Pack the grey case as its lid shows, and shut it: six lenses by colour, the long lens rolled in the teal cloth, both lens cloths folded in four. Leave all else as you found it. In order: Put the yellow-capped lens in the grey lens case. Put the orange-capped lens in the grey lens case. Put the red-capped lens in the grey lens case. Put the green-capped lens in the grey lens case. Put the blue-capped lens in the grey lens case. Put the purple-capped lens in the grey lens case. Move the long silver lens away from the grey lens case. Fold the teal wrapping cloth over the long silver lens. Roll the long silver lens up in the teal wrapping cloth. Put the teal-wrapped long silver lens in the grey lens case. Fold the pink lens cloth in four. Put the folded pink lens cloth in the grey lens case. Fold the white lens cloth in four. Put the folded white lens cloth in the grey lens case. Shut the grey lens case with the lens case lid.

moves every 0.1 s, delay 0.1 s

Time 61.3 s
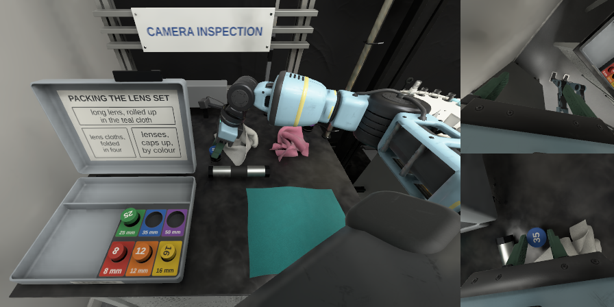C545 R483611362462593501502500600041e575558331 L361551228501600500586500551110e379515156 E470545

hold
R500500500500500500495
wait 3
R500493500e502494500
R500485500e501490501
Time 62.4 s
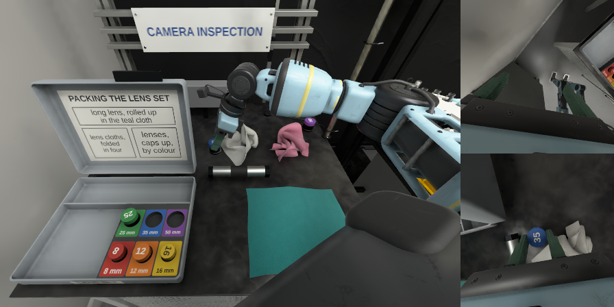C545 R484599361462593501502499600037e577551331 L361551228501600500586500551110e379515156 E470545

R513482465
R514491459e521493494
R512497456
R509497456
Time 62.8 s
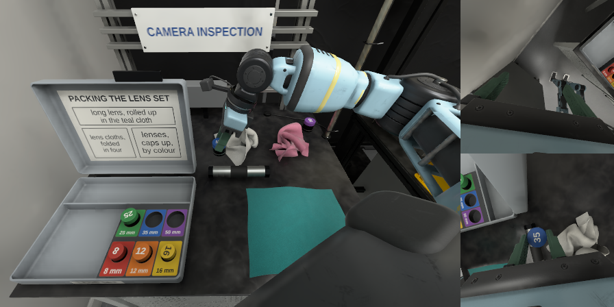C545 R489592345462592501502500600037e586549328 L361551228501600500586499551110e378515156 E470545

R502497456499500499500
R496498455499501499500
R491498456
R488498457500501500500
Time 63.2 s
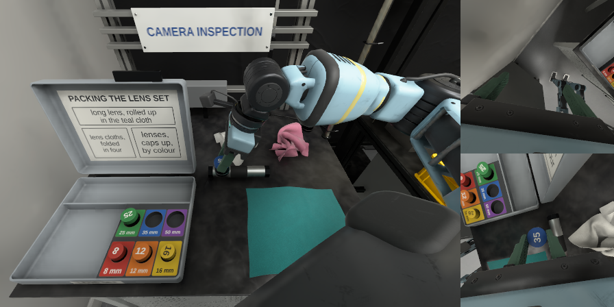C545 R490590326463593501503500600037e586549329 L361551228501600500586499551110e379515156 E470545

R485498459500502500500e477496507
R480499462e469495508
R471500471
R462501482500500500500
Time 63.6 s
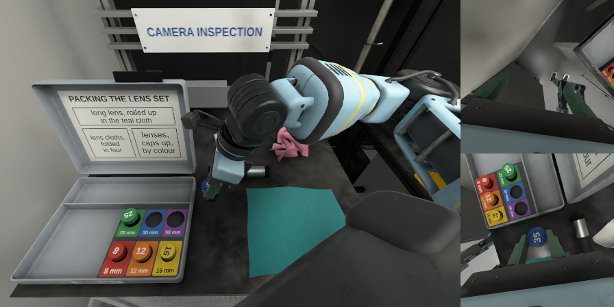C545 R482590309462593502505500600037e573548332 L361551228500600500586500551110e378515156 E470545

R457502490
R456502494
R455502496e456499500
R457504496e457499497
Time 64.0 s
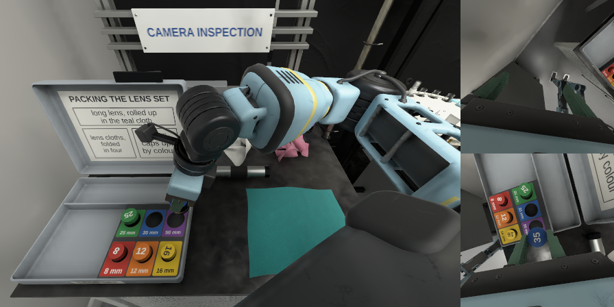C545 R463591304463593501505501600037e552548333 L361551228500600500586500551110e378515156 E470545

R466510497e468504496
R476517498
R488517500
R497512500
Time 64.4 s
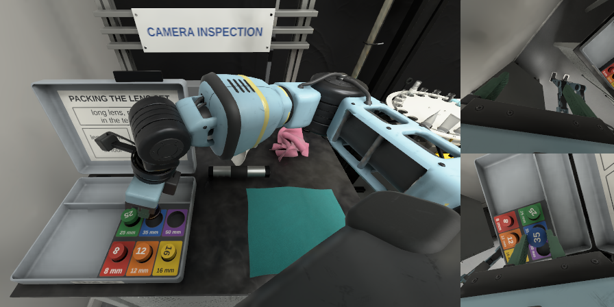C545 R450596303463593501505501600037e542551331 L361551228501600500586500551110e379515156 E470545

R500506500
hold
R500500500
hold
hold
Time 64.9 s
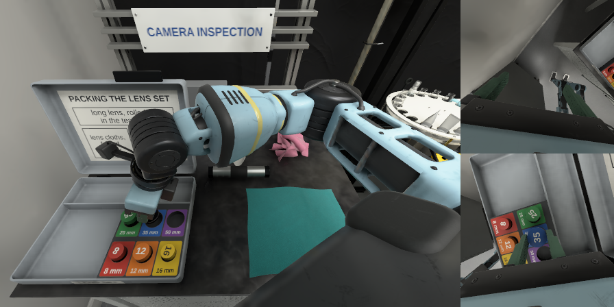C545 R450599303462593502505500600037e542552331 L361551228501600500586500551110e378515156 E470545

R501500500
R501502500
R501504501
R500505501
R500505500
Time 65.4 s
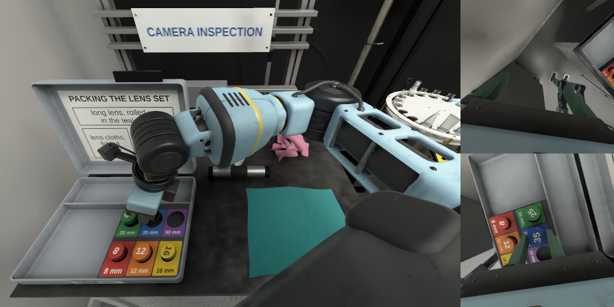C545 R450600303462593502505500600037e542553331 L361551228501600500586499551110e378515156 E470545

R501505500
R501505500
R500506500
R500506500
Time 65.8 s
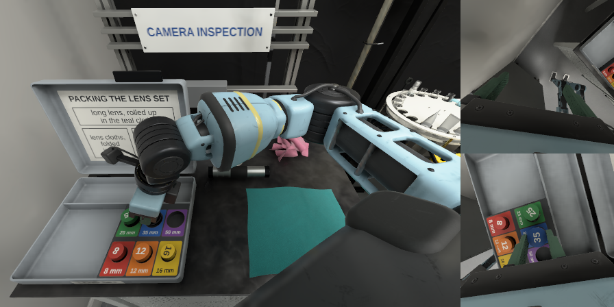C545 R450603303463593502505500600037e543554331 L361551228501600500586500551110e378515156 E470545

R500505500
R500505500
R500506500
R500506500
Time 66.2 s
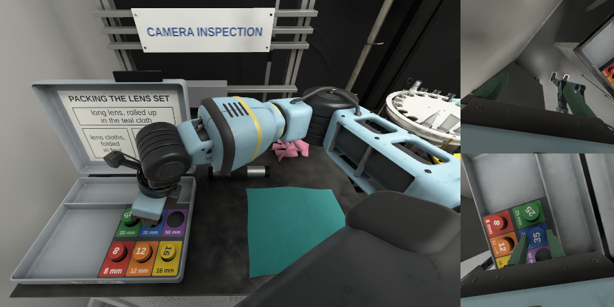C545 R450605303462593502505500600037e543556331 L361551228501600500586500551110e378515156 E470545

R500504500
R500503500
hold
hold
R500502500500500500512
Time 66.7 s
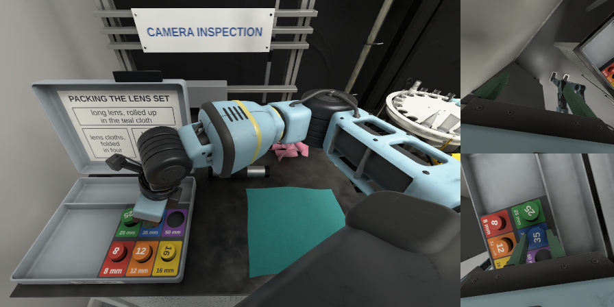C545 R450606303462593502505500600037e543557331 L361551228501600500586500551110e378515156 E470545

hold
hold
hold
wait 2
R500493500
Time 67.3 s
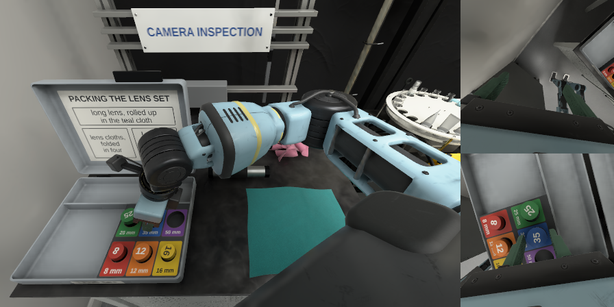C545 R450607303462593502505500600049e543557331 L361551228501600500586500551110e378515156 E470545

R501484500
R504472501e501482502
R510466502500501500500e507478503
R522471506500506500500
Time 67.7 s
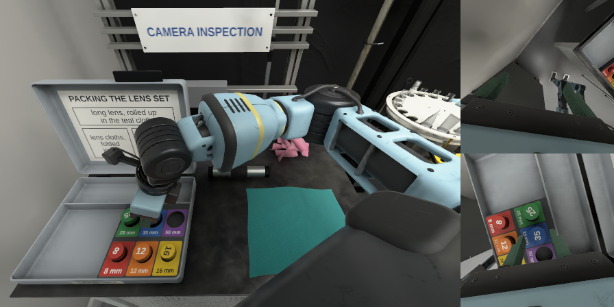C545 R451598303462593502505500600049e544550332 L361551228501600500586499551110e379515156 E470545

R535483508500512499500
R544493511500514499500
R547498512500514500500
R548500513500514500500
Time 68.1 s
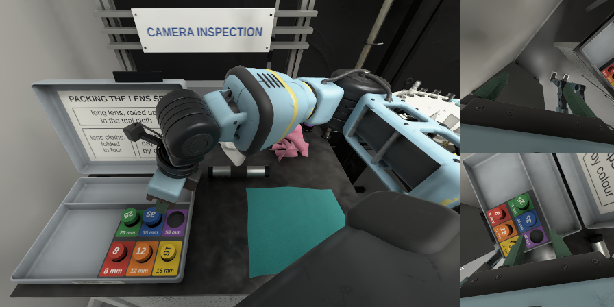C545 R467591307463593508522500598049e561548333 L361551228501600500586499551110e378515156 E470545

R546499514500514499500e545496496
R540500515499515499500e539495494
R533500516499515500500
R526500517500516500500
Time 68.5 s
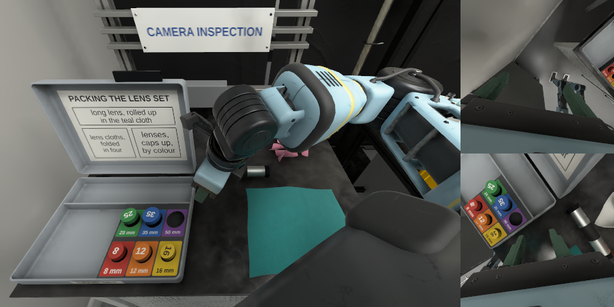C545 R485591314466593516543501590049e578547331 L361551228501600500586499551110e378515156 E470545

R521500517500517499500
R519501517500517499500
R518501518500517500500
R518501518500517500500
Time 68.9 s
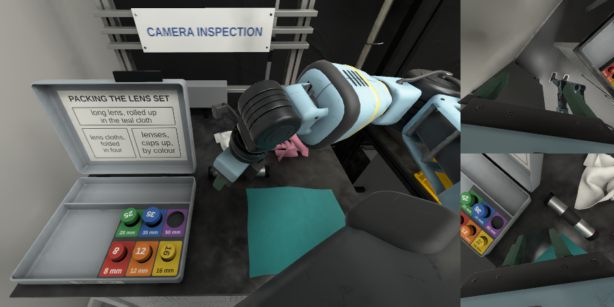C545 R495591322471593523564500577049e586547329 L361551228501600500586499551110e379515156 E470545

R518500519501517500500
R518500519501517499500
R517500519500517499500e509496496
R518501519500517500500
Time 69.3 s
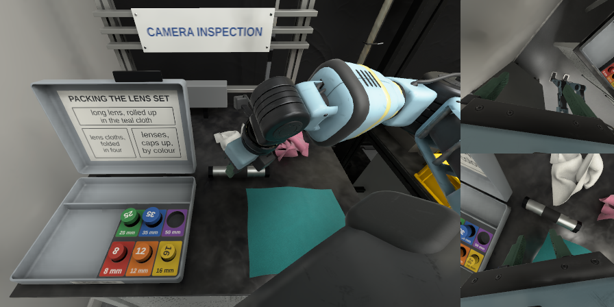C545 R503591330479593530581500558049e591547327 L361551228501600500586499551110e378515156 E470545

R518501519500516500500
R518501518500517500500
R518500518500517500500
R518500518500517500500
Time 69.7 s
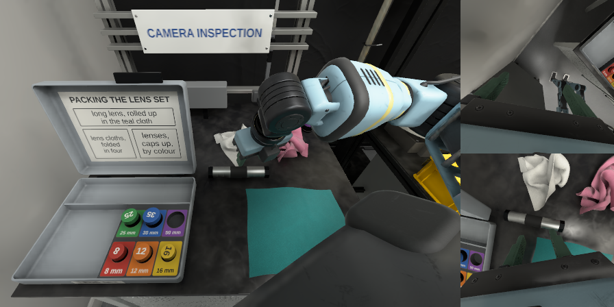C545 R510592338487593535593500536049e595548325 L361552228501600500586499551110e378515156 E470545

R518500518500517500500
R518501518500517500500
R518501518501517499500
R518500518501516499500
